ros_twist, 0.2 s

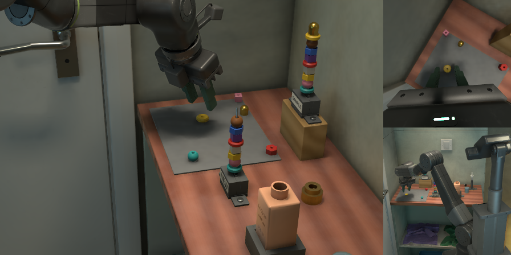R 729 242 911, 38 10 -92, 25 -97 0, 36. Camera 121 -592 1468, 49 70 -51, 82 -57 0

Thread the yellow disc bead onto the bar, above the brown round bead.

twist: {linear: {x: 0.007, y: 0.004, z: -0.045}, angular: {x: 0.00, y: 0.00, z: 0.00}}
gripper: {position: 0.036}
